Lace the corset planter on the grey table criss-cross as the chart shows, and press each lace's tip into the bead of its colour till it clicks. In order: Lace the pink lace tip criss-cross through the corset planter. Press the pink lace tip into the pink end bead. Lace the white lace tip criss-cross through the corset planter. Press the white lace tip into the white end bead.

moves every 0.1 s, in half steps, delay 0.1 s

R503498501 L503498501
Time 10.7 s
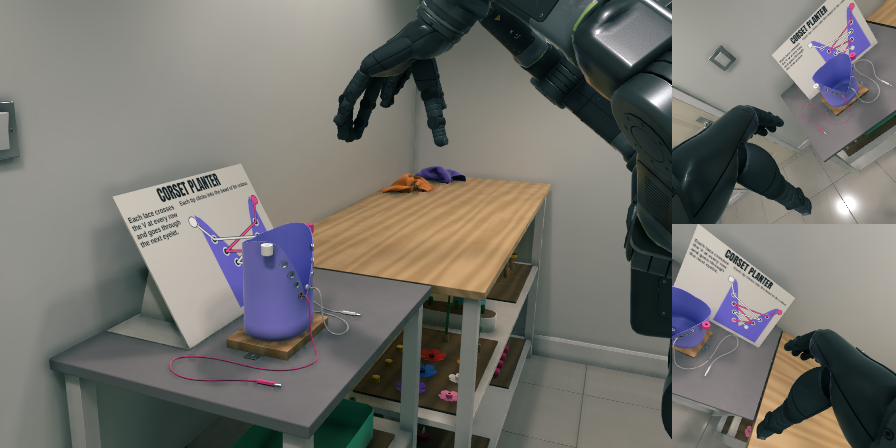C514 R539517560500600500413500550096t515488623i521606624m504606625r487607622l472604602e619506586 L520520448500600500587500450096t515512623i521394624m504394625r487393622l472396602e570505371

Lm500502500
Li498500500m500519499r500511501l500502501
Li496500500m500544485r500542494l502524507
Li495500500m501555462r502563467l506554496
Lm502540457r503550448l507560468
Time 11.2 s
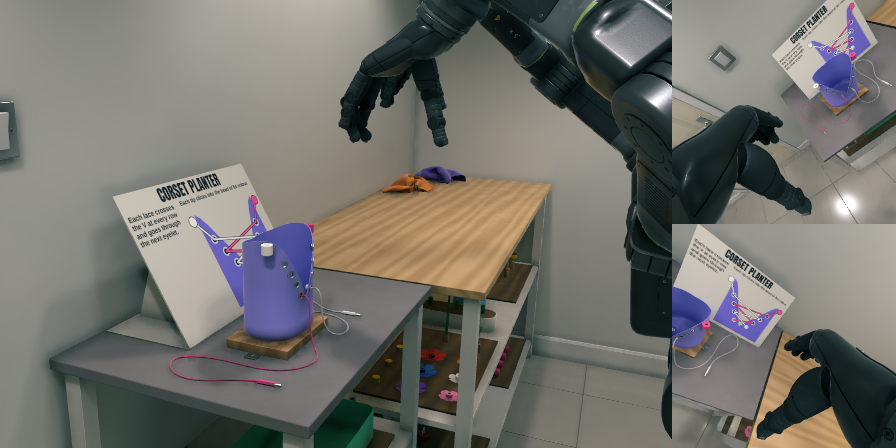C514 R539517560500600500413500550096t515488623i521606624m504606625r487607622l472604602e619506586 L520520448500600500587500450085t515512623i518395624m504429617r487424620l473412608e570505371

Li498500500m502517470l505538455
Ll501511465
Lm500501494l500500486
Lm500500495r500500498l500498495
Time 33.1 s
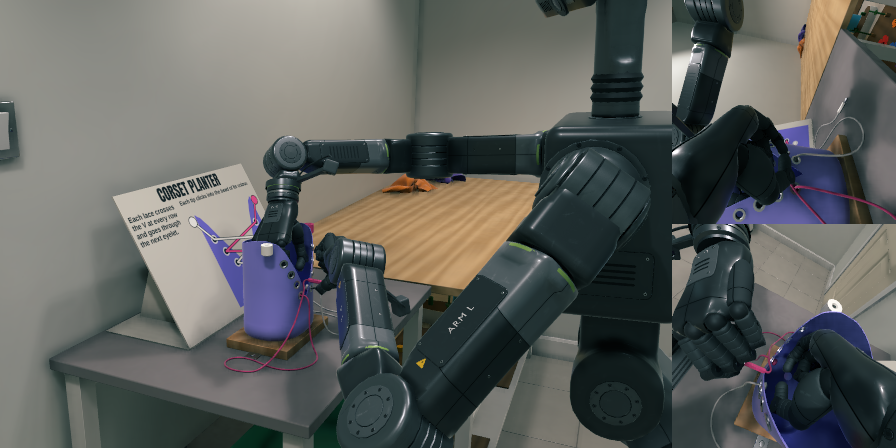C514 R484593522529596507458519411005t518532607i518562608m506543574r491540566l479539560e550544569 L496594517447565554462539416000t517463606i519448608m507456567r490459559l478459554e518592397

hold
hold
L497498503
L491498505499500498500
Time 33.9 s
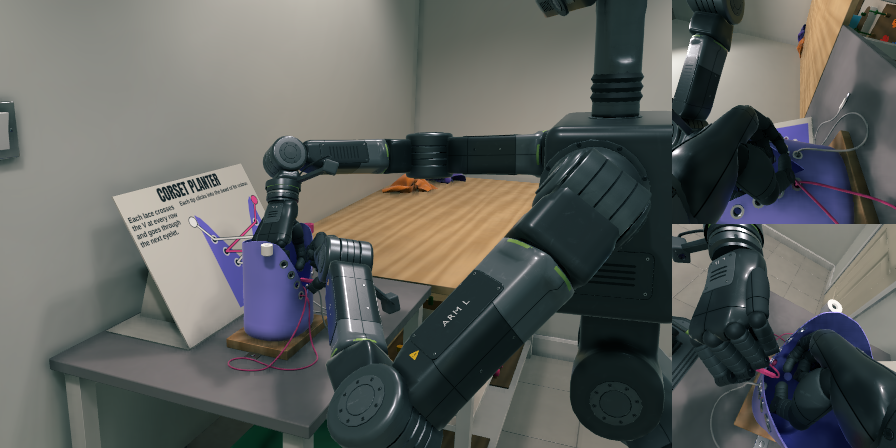C514 R484593522529596507458519411005t518532607i518562608m506543574r491540566l479539560e550544568 L492594518449567554462539416000t517463606i519448608m507456567r490459559l478459554e515590398

R502500499 L486496509499502498500
R504504501 L493498505
R504510501 L499498503
R504514501
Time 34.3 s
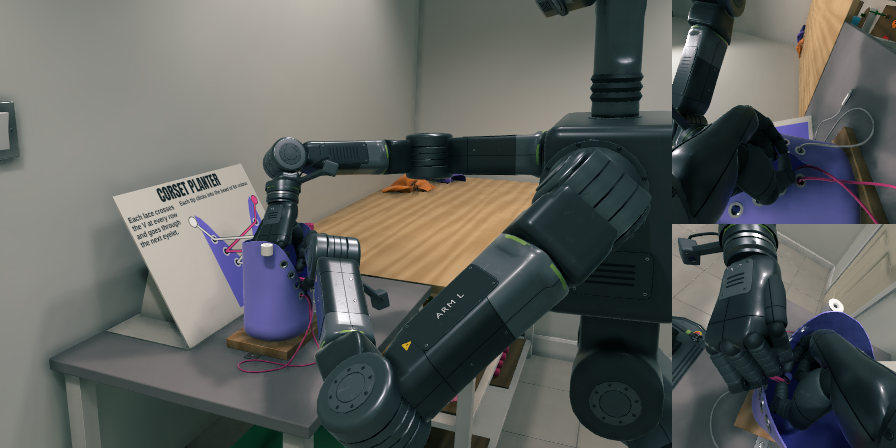C514 R484594522529596507458519411005t518532607i518562608m506543574r491540566l479539560e550544568 L489594520450568554462539416000t517463606i519448608m507456567r490459559l478459554e513588400

R502512499
R503508501
hold
hold
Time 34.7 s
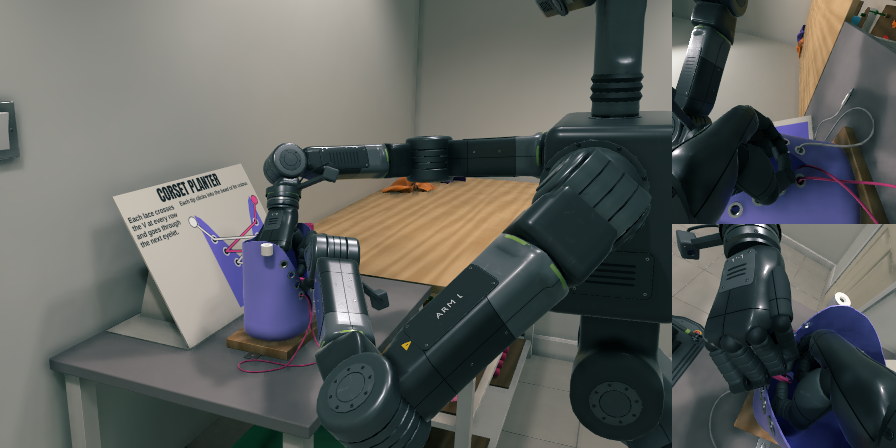C514 R484596522529596507458519411005t518532607i518562608m506543574r491540566l479539560e550545568 L489594520450568554462539416000t517463606i519448608m507456567r490459559l478459554e513588400

hold
Rt500505500i501495500 L502498499
hold
R502498499i500494500
Ri500495500
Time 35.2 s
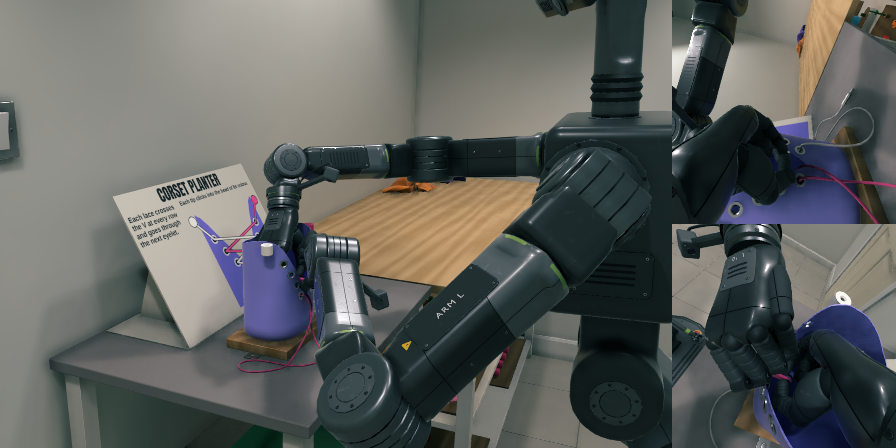C514 R484596522529596507458519411000t518536607i519558608m506543574r491540566l479539560e550546569 L489594520450568554462539416000t517463606i519448608m507456567r490459559l478459554e513588400

Ri500495499
Rt500497499i501497499 Li501504498m500500501r500500501l501500501
Rt500500498i501497498m500500499l500500499
Rt500503497i501495497m500500497r500500497l500500497
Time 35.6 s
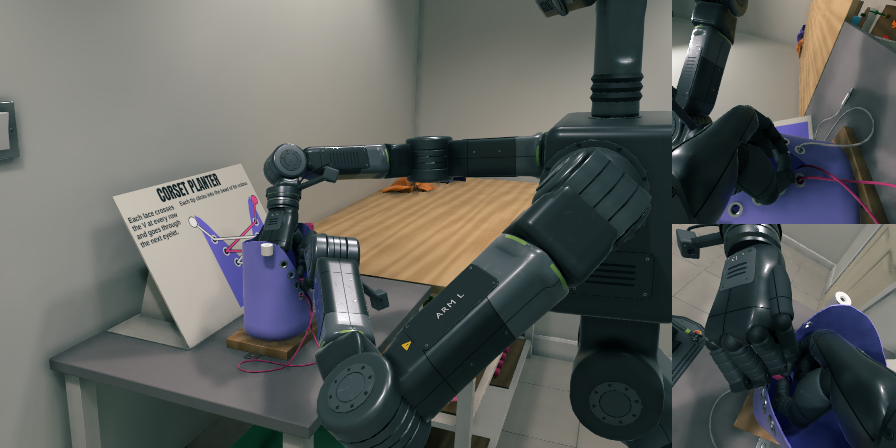C514 R484596522529596507458519411000t518535606i519554608m506543574r491540566l479539560e550546568 L489594520450568554462539416000t517463606i519448608m507457567r490459560l479459554e513588400

Rt500504498l501500497
Rm500500497r500500497
Rt500504498m500500497r499500497l501501498
Rm500500497l500500498
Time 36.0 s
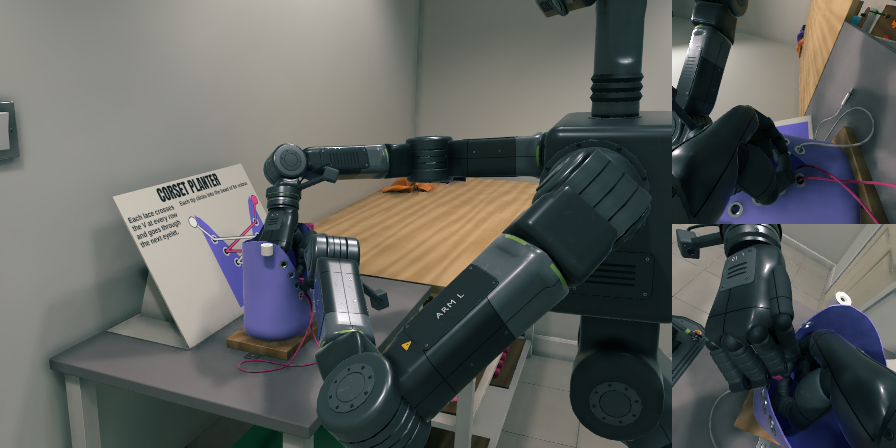C514 R484596522529596507458519411000t518536606i519553607m506543571r491540563l479539557e550546568 L489594520450568554462539416000t517463606i519448608m507456567r490459560l479459555e513588400

Ri501496498m500500497r500500497l500500498
Rm500500497r500501497l500500498 Lt500498499i500502498
Lt500499500i500501500
Rm500500497r500501497l500501498 Lt500501500i500499500
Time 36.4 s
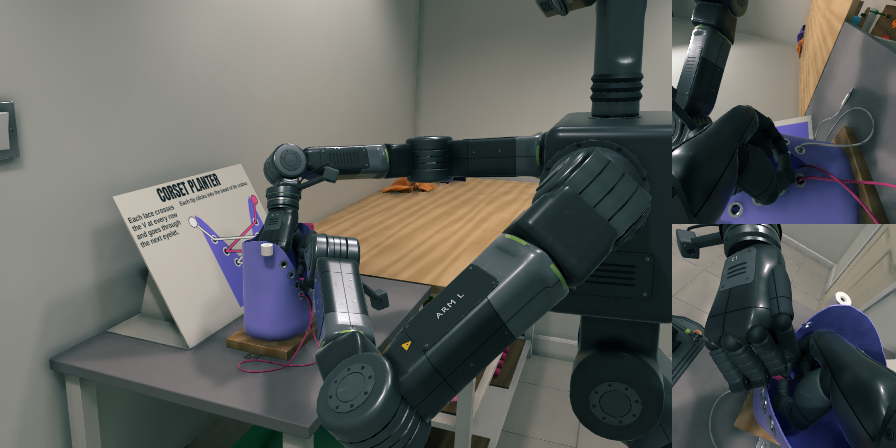C514 R484596522529596507458519411000t518536606i520553608m506543567r490540559l479540554e550546568 L489594520450568554462539416000t517463606i519448608m507456567r490459560l479459555e513588400

Lt500502500
Lt500503500i500498500
Rt501504499i500496498m500501498r500501499l500501499 Lt500503500i500497500
Lt500506501i499493500m500500501r500500501l500500501
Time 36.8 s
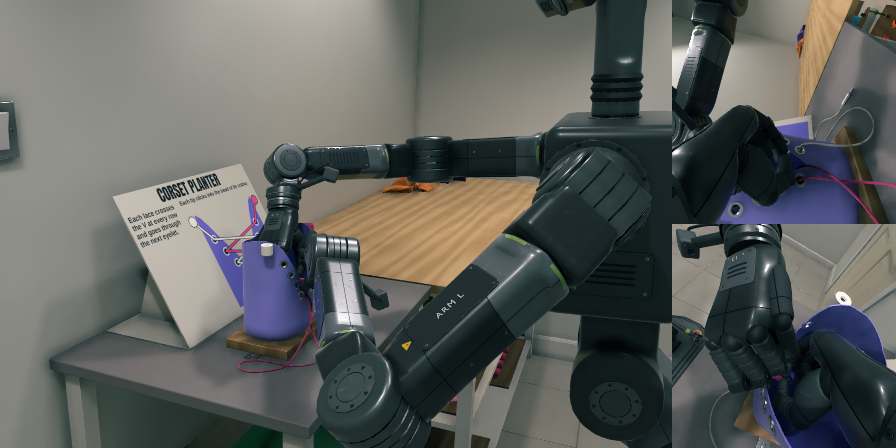C514 R484596522529596507458519411000t517536605i520552607m506543564r490541557l478541552e550546568 L489594520450568554462539416000t517464606i519447608m507456567r490459560l479459555e513588400

Lt500505500i499491500m500500504r500500502l500500502
Rt501505498i501496498m500501500r499501499 Lt500502500m500500505r499500503
Lm500500504l500500502
L504496499m500500503r500500502
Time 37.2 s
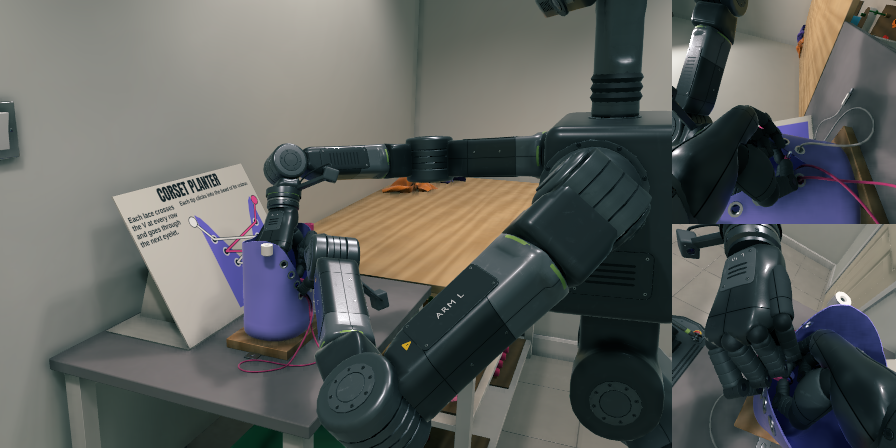C514 R484596522529596507458519411000t518536606i519552608m506545563r490542556l478542551e550546568 L489594520450568554462539416007t517469607i518438608m507457572r490459563l479459556e513588400

L509492495r500500502l500500502
L516486490l500501501
L525478480l500501501
L532474476r500501501
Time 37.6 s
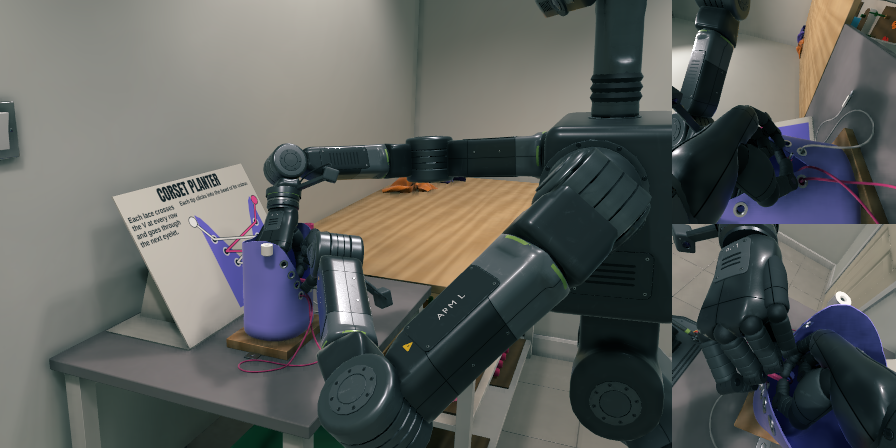C514 R484596522529596507458519411000t518536606i520552608m506545563r490542556l478542551e550546568 L491592519450568554462539416007t517469607i518437608m507457574r490459565l478460558e513588399

L529478479l501501501
L521484486
L511492494
L506494498
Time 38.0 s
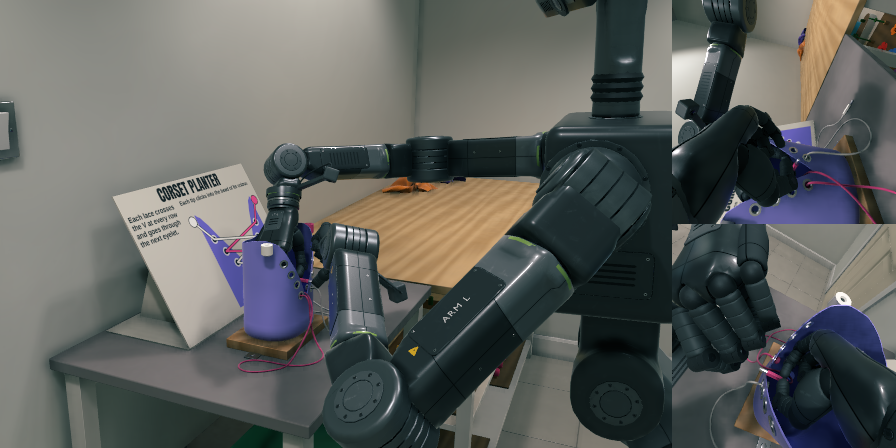C514 R484596522529596507458519411000t518536606i520553608m506545563r490542556l478542551e550546568 L496589515450568554462539416007t517469607i518437608m507457574r490460566l479461559e514588395

hold
hold
hold
R500496500501496502500 L501500502499498503500
R496492501500492506500 L502500506498496505500
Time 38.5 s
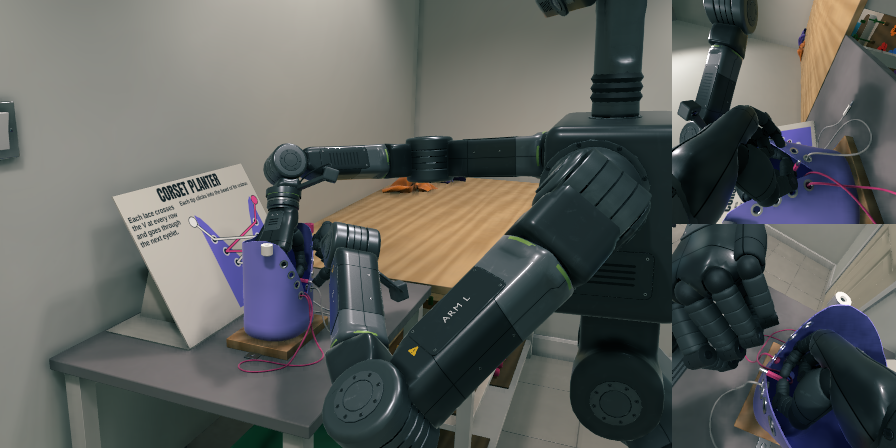C514 R484596522529596507459519411000t518536606i520553608m506545563r490542556l478542551e550546568 L496588515450568554462539416007t517469607i518437608m507457574r490460566l479461559e514587395

R491488503498484511500 L504502511495494510500
R487486505497478514500 L505502515495490515500
R483486506495472517500 L507504519494486519500
R483486506498470518500e491490486 L506504521491482522500
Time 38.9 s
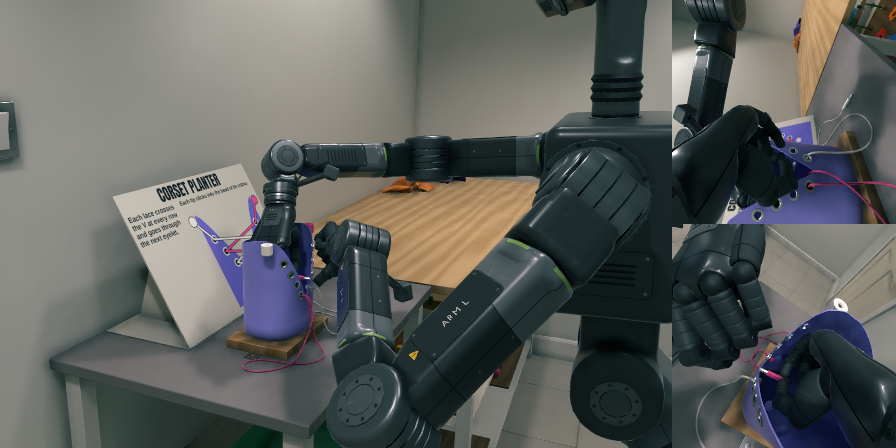C514 R481594522520598509469515406000t518536606i520553608m506545563r490542556l478542551e549545567 L496589517442565549464533413007t517469607i518437608m507457574r490460566l479461559e515590399

R491490512507480508500 L504504524492480524500
R500496517518494498500 L504504524492480526500
R506504517520502491500 L504506522492482524500
R507502513518504491500 L505504520491484522500
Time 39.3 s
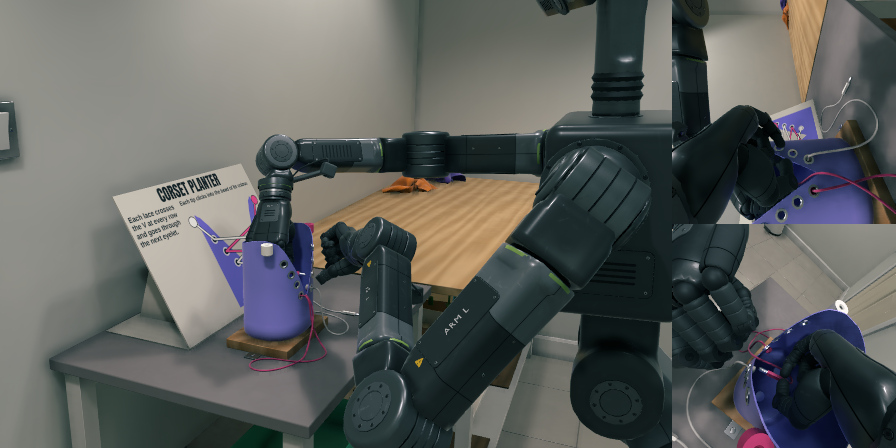C514 R479594525515597517479520404000t518536606i520553608m506545563r490542556l478542551e547543565 L496590521426557536471522407007t517469607i518437608m507457574r490460566l479461559e520597409

R505500509513504493500 L504502518492484520500
R506500506509504495500 L503502516494486519500
R508500504 L503502514495490515500
R510498499 L504502511496492512500
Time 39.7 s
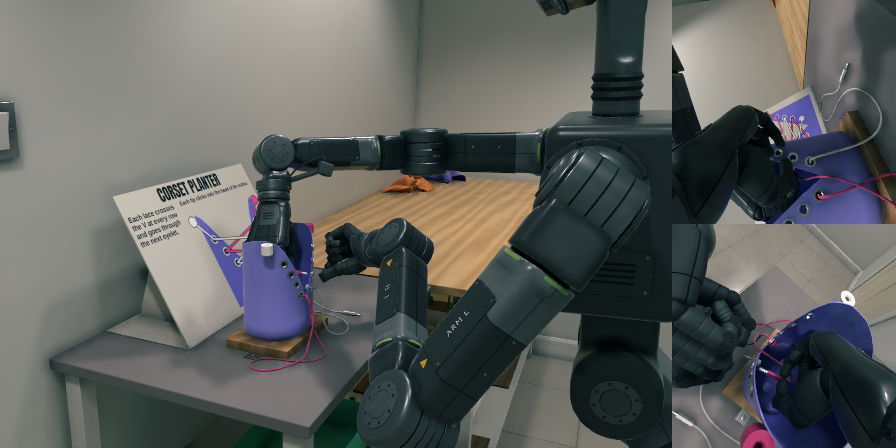C514 R481594527521595524477529407000t518536606i520553608m506545563r490542556l478542551e546541563 L495591524416547525479514403007t517469607i518437608m507457574r490460566l479461559e524602418

R514498497 L502500506
R516498497 L501500504499496504500
R514498497
R509498497
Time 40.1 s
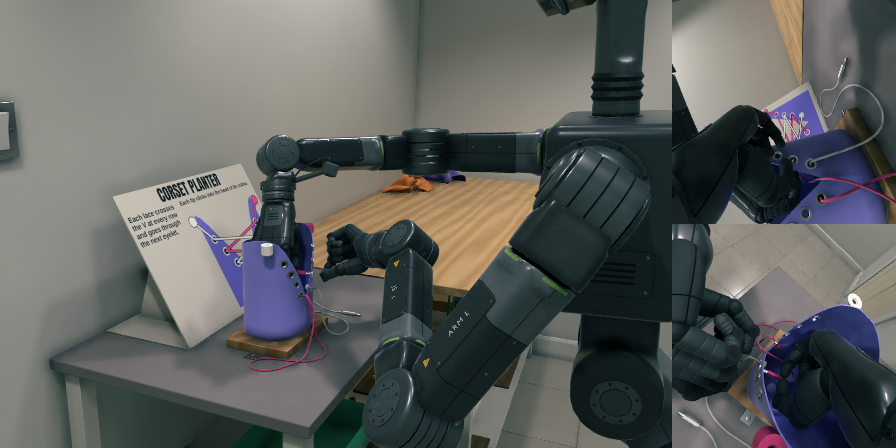C514 R483594527520595524477529407000t518536606i520553608m506545563r490542556l478542551e547541565 L495591525413544521482512402007t517469607i518437608m507457574r490460566l479461559e526603421

hold
R504498499
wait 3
L500500500
R504498499 L496502501499500503500
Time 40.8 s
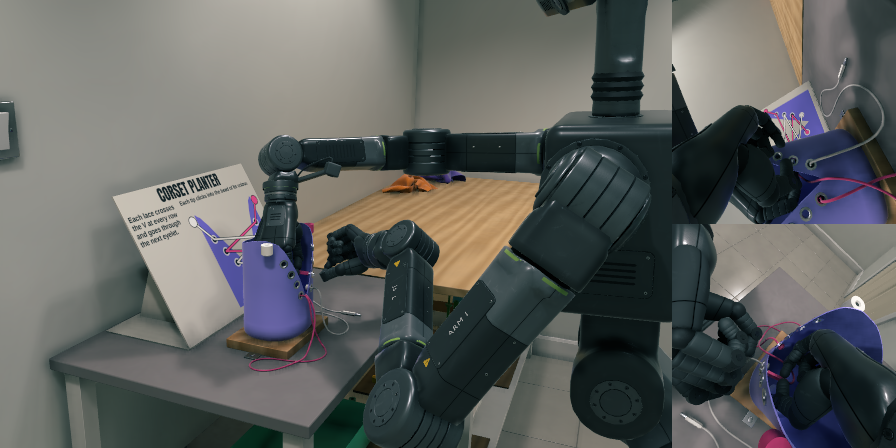C514 R484594527521595524477529407000t518536606i520553608m506545563r490542556l478542551e548541566 L495591525413544521482512402007t517469607i518437608m507457574r490460566l479461559e526603422

R508498497 L490506501
R512500498t501504498i501495496r500501500 L488508502
R512498498 L485508501501500502500
R510498499 L488504502
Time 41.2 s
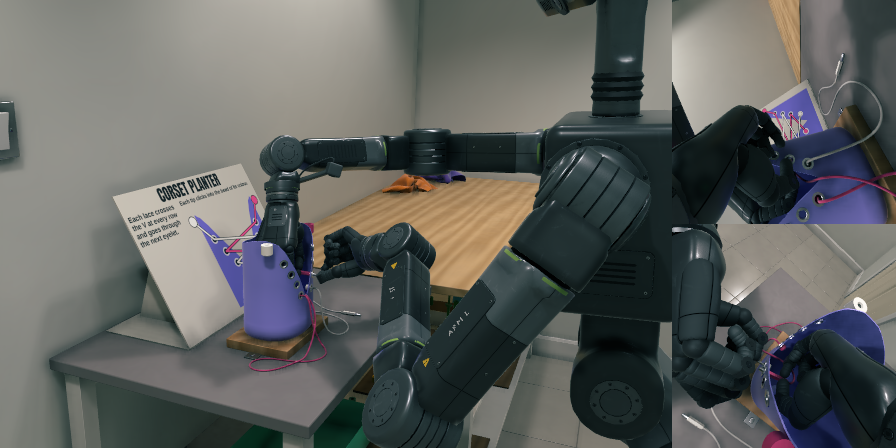C514 R485594527521595524477529407000t518536606i520553608m506545563r490543556l478542551e548542567 L493592526412543521482511402007t517469607i518437608m507457574r490460566l479461559e526603421

L490500501501500502500
hold
hold
L502498499
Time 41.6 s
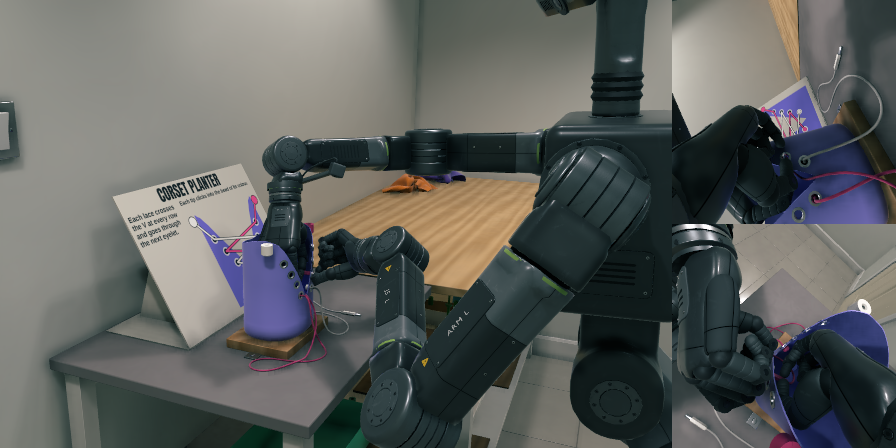C514 R486594526521595524477529407000t518536606i520553608m506545563r490543556l478542551e549542568 L491593526412542521482511402007t517469607i518437608m507457574r490460566l479461559e525602421

Lt500495500i500506500
hold
Li500506500
Li501506500
Lt500503499i501506499
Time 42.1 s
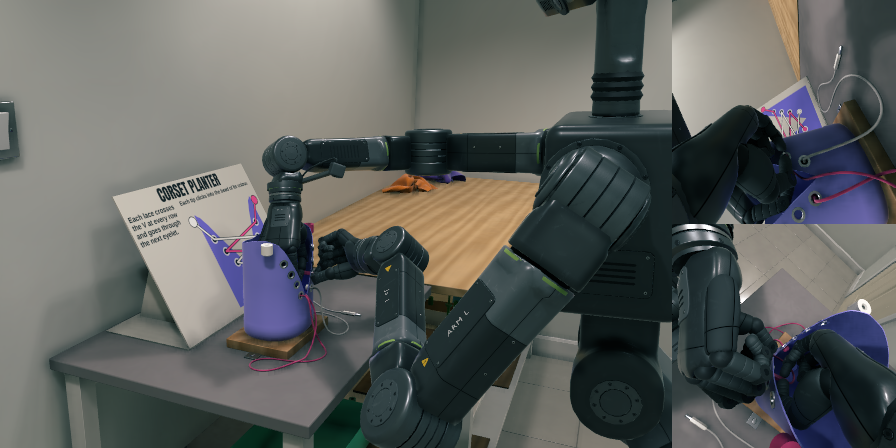C514 R486594526521595524477529407000t518536606i520553608m506545563r490543556l478542551e549542568 L491593526412542521482511402001t517465607i518442609m507457574r490460566l479461559e525602421

Lt500502499i500501499
Lt500499498i500502497m500500499r500500499l500500499
Lt501493497i501505496m500500497r500500497l500500497
Lt501492497i501507497l501500497
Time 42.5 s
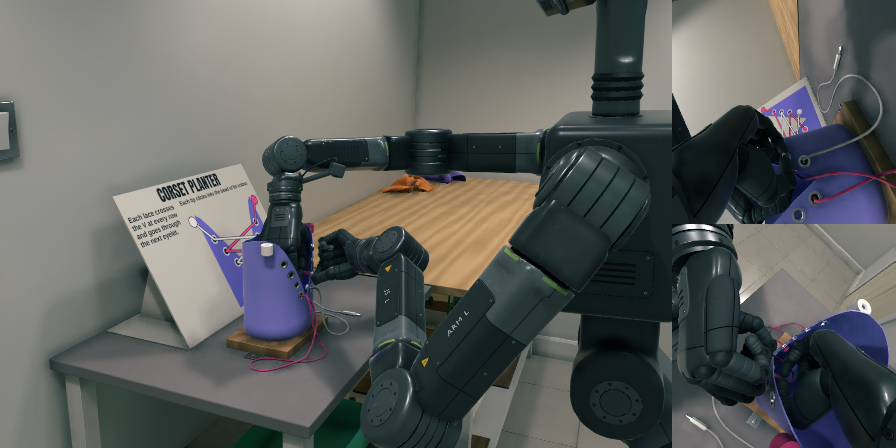C514 R486594526521595524477529407000t518536606i520553608m506545563r490543556l478542551e549542568 L491593526412542521482511402000t517466606i519447607m507457574r490460566l479461559e525602421

Lm500500497r500500497
Li501507497m500500497r500500497l501499497
Lt501493497m500500497
Lm500500497r500500497l500500498
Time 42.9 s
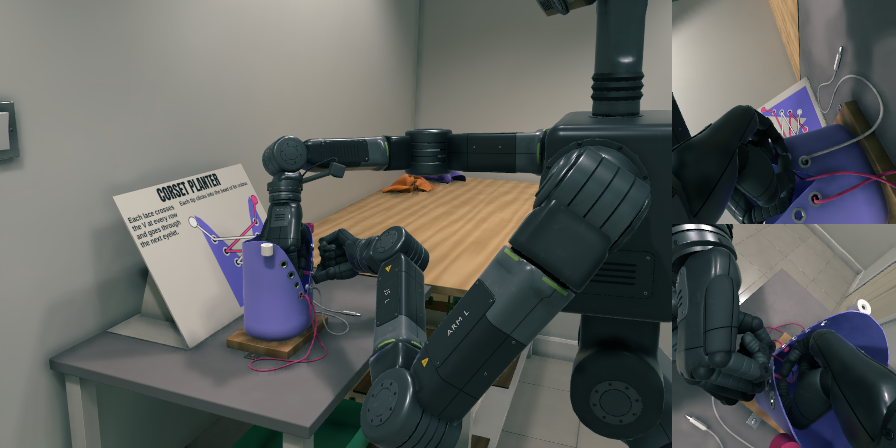C514 R486594526521595524477529407000t518536606i520553608m506545563r490543556l478542551e549542567 L491593526412542521482511402000t517464606i519448607m507456570r490460562l479461556e525602421

Lm500500497r500499497l500500498
hold
Rt500503499i500496498 Lm500500497r500499498l500499498
Rt500501499i500499499
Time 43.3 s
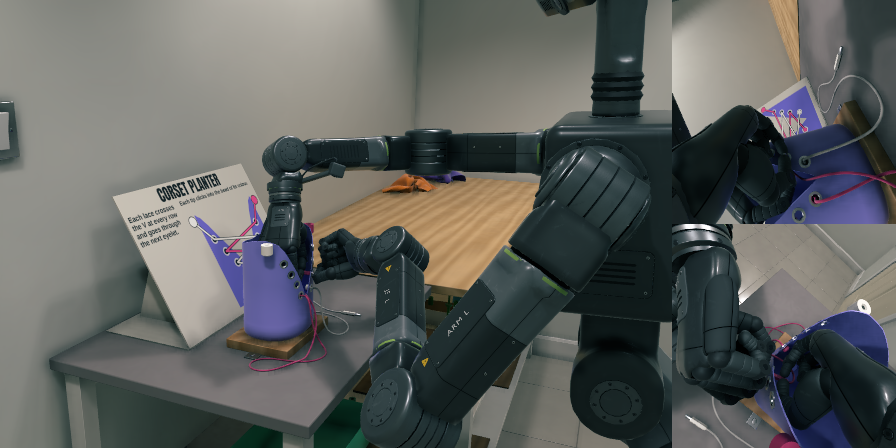C514 R486594526521595524477529407000t518536606i520553608m506545563r490543556l478542551e549542567 L491593526412542521481511402000t517464606i519448608m507456566r490459558l479460553e525602421

Rt500499500i500501500
Rt500498500 Lm500499498r500499499l500499499
Rt500497500i500502500
Rt500497500i500503500
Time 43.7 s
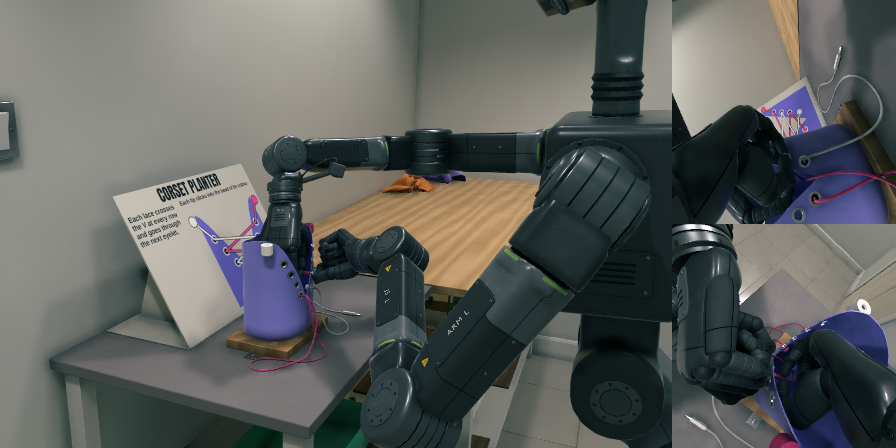C514 R486594526521595524477529407000t518536606i520554608m506545563r490543556l478542551e549542567 L491593526412542521482511402000t517464606i519448608m507456564r490459557l479459551e525602421

Rt500496500i500506499m500499502r500499501l500499501 Lr499499499l500499500
Rt500498501i499507500m500499505r500500503l500500503
Rt500500501i499504500m500498507r500498506l501498505
Rt500500501i499501500m500499507r500499503l501499503
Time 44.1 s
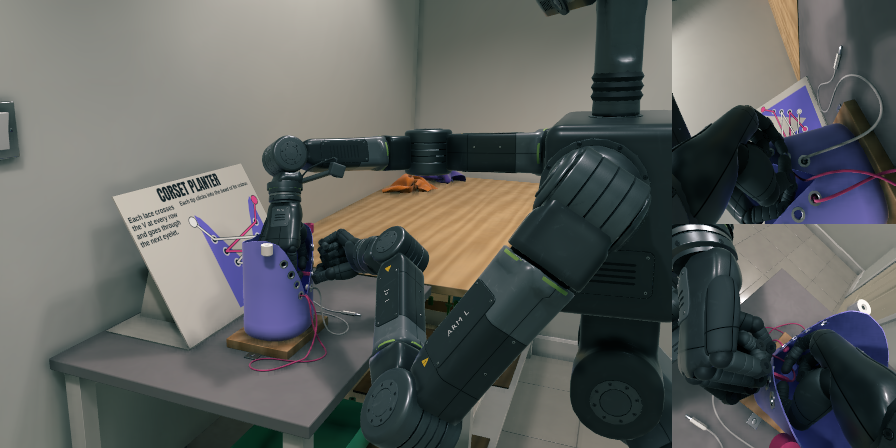C514 R486594526521595524477529407004t518532606i520560608m506544565r490542557l478541553e549542567 L491593526412542521482511402000t517464606i519448608m507455563r490458556l478458551e525602421

Rt500499500i499501500m500500506r500497504l501498503
R498490501r500498503l501499503 L508498499
R494482500r500499503 L516498497
R492476496492504503500r500500502l500500502 L530500494
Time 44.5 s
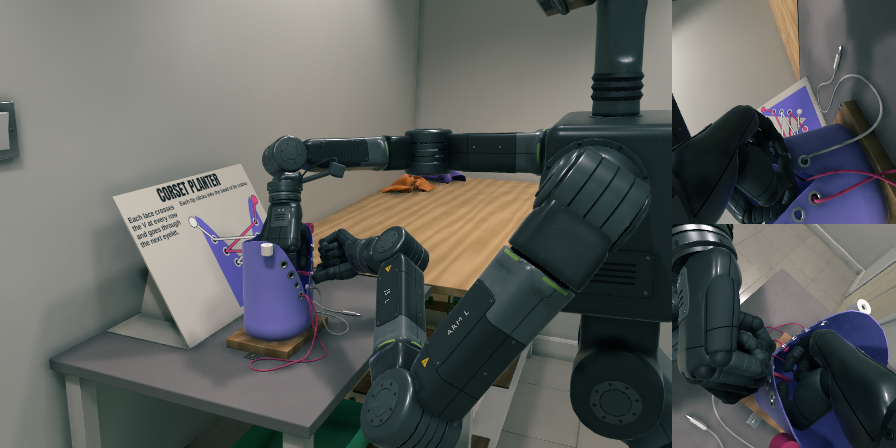C514 R486594527521595524477529407005t517532606i518562608m506543573r490540563l479539557e549541567 L491593526412542521482511402000t517464606i519448608m507455563r490457556l478458551e525603421

R493478492484508503500 L542500492
R495484491479512506500r500501502 L558502490
R496488489476514504500e516512520 L570504488496498501500
R498492488474516505500e519518523 L580508486492496503500
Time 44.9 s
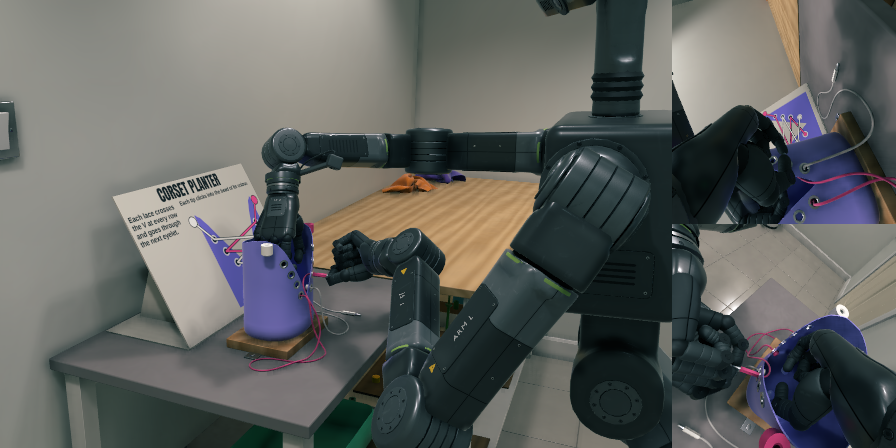C514 R484590525520597515472520406006t517532606i518563608m506544574r490540565l479539559e550542568 L499594525412542522481511402000t517464606i519448608m507455563r490457556l478458551e529605421

R497492486474514505500e517520519 L580508486486496503500
R498494488477514506500 L559504481485502501500
R500494487479512506500 L525498476487512498500i502507495
R499494490480510503500 L479490471490520495500
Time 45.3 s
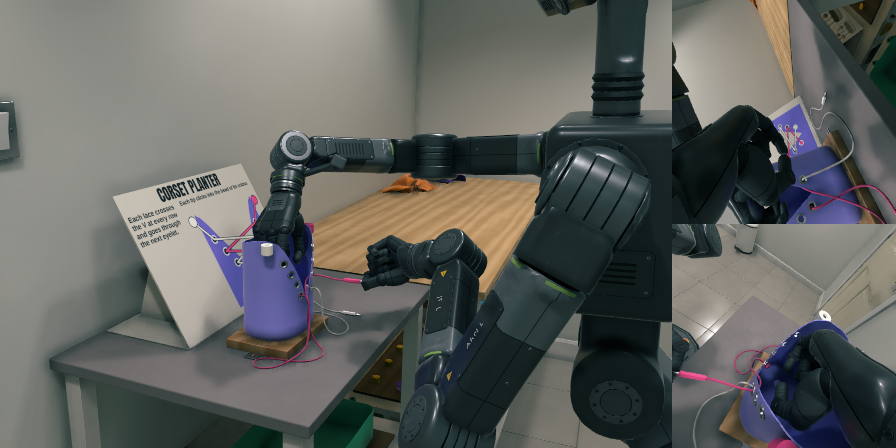C514 R483589522517599496463502407006t517532606i518563608m506544574r490541566l479539559e553545573 L514595522411542518482503402000t517464606i519448608m507455563r490457556l478458551e537609423

R498494488482510502500 L445482471493526492500t501493497i501508495
R499496490484510503500 L432480471495526491500
R501496491486508503500 L437478474497526492500t502494498i499507496
R502496493488506502500 L450482478500522494500t502493497
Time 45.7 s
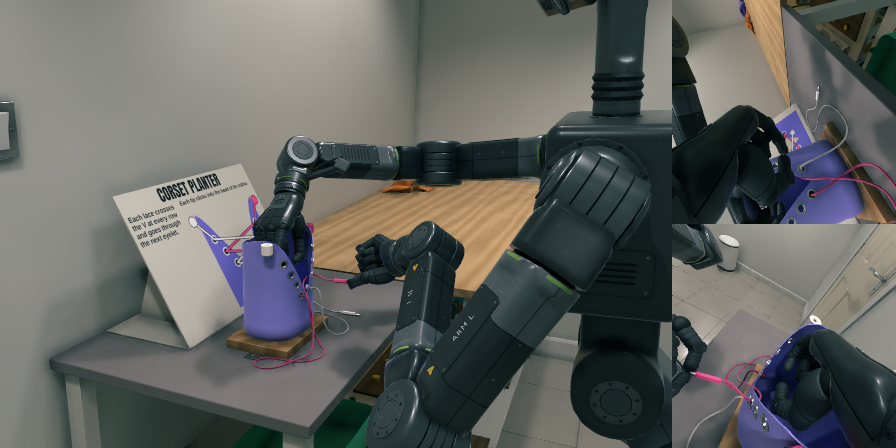C514 R482588519514597482456490411006t517532606i518563608m506544574r490541566l479539559e556550575 L506593517417547529467499406000t517464606i519448608m507455563r490457556l478458551e525602413

R501496496491506503500 L455484482500518494500t501492496i501508495
R501496496492504503500 L465488485499514496500
R501496496492504503500 L473488489499512496500t501494497i498506495
L480492492499508498500t501496499i497504497
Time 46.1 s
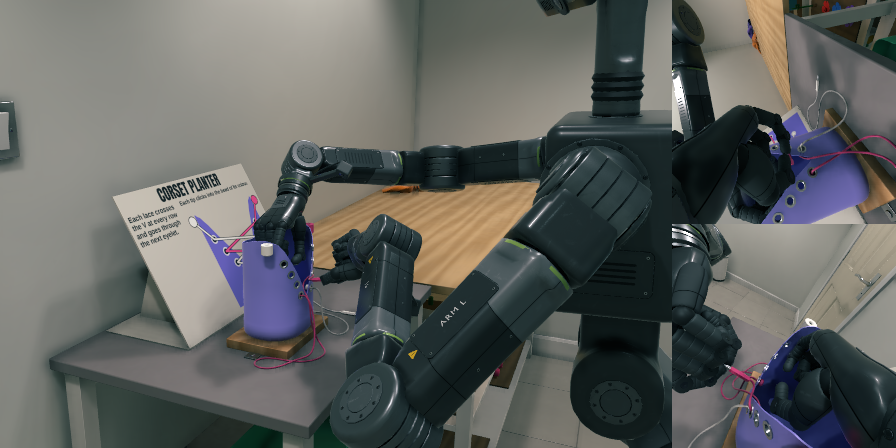C514 R482588518511596475453483414006t517532606i518563608m506544574r490541566l479539559e558552577 L497590513423551539454499411000t517463606i523449608m507455563r490457556l478458551e515591402

R503498497496502501500 L488494496499504498500t502497499m499500501
L495496498i498504497r500500501l501501501
Lm500500502
Li501504498r500500501
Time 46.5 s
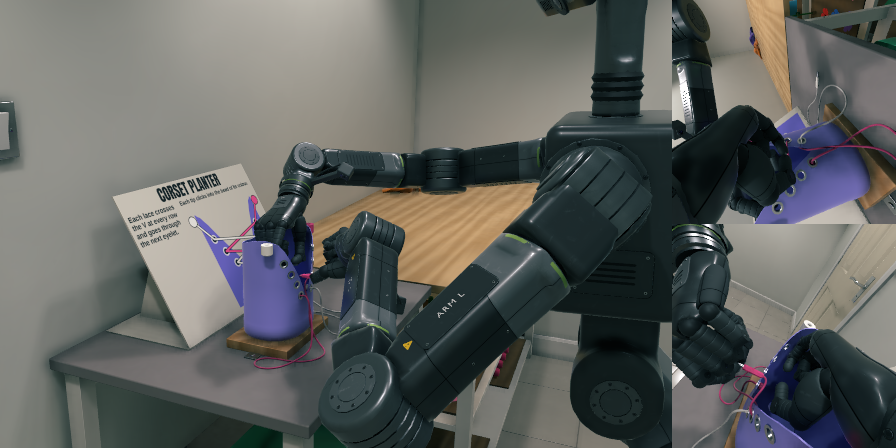C514 R482588517510595471452480415006t517532606i518563608m506544574r490541566l479539559e559553577 L494589512426552542451500413000t518464607i519449608m506455563r490457556l478458551e513588399

hold
hold
L499498503
L493498505
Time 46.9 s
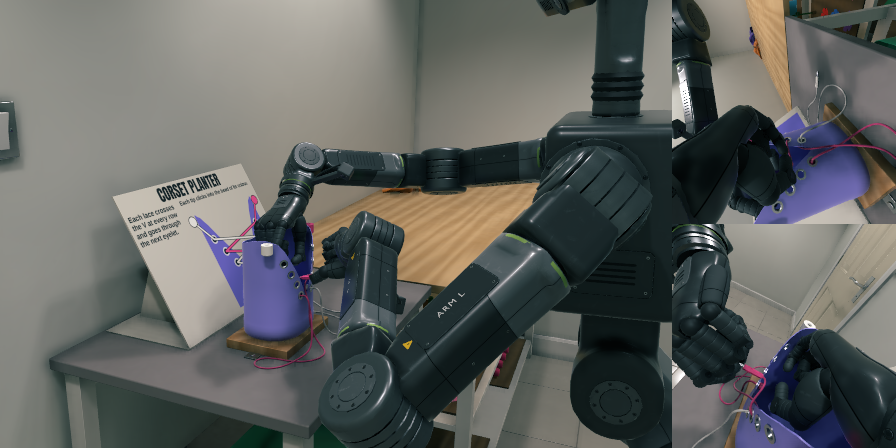C514 R482588517510595471451480415006t517532606i518563608m506544574r490541566l479539559e559553577 L494589512425552542451500413000t518464607i520449608m507455565r490458557l479459552e513588399

L486496509
L479496514
L480496516500498500500
L483496512
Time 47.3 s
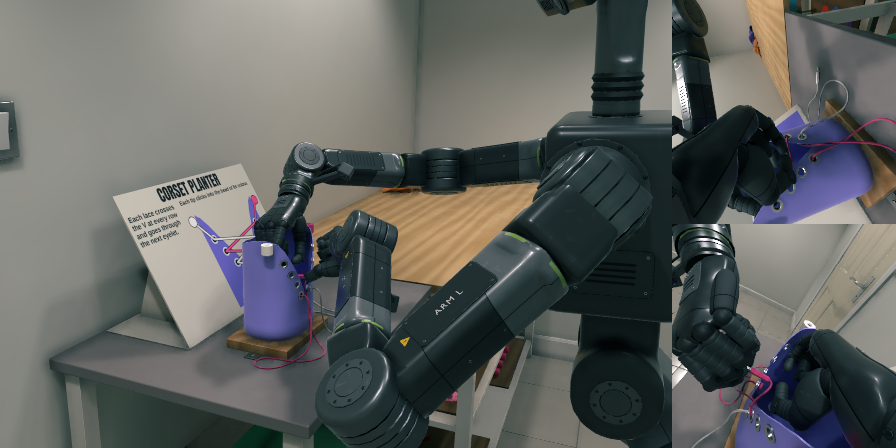C514 R482588517510595471451480415006t517532606i518563608m506544574r490541566l479539559e559553577 L491589514425552542451499413000t518464607i520449608m507455565r490458557l479459552e512587401

R502502499 L488496508
R502506499 L493496505
R502510499 L496498501
R502512499499500498500 L500498500
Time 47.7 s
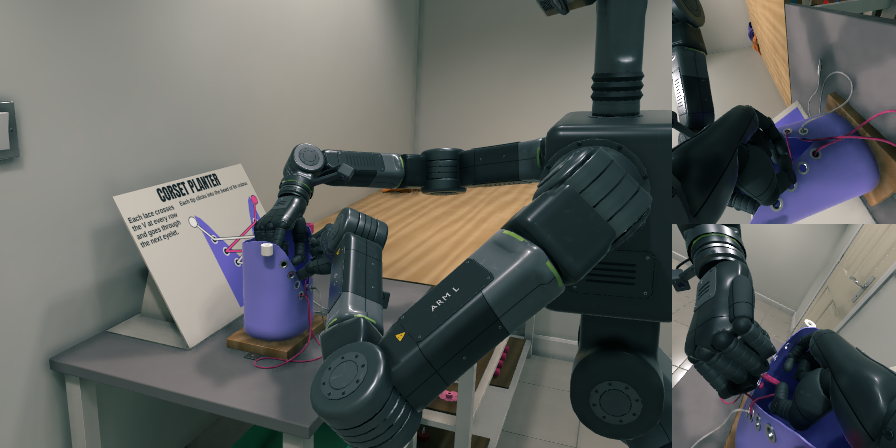C514 R482589517510595471452480415006t517532606i518563608m506544574r490541566l479539559e559554577 L488589516425552541452500412000t518464607i520449608m507455565r490458557l479459552e511586403

R502510499
R502506499
R502502499
hold
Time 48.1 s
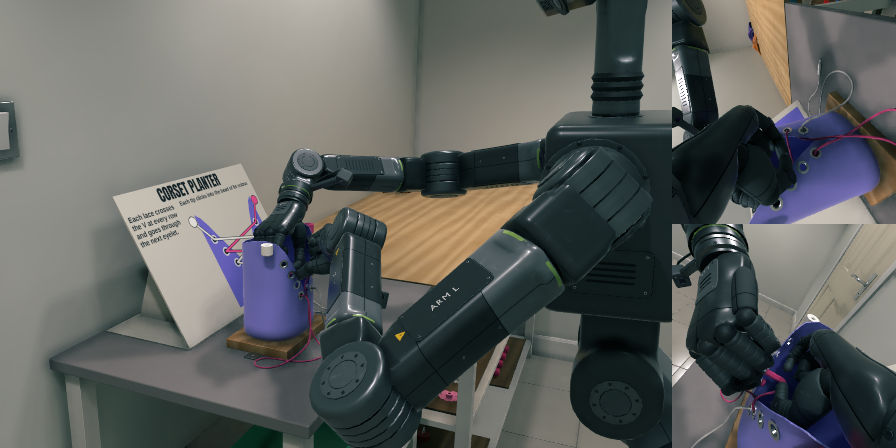C514 R481591517511595471451480415006t517532606i518563608m506544574r490541566l479539559e559555577 L487589516425552541452500412000t518464607i520449608m507455565r490458557l479459552e510586403

Rt500503500i500497500
Rt500505500i500495500
Ri500495500
Ri501495500
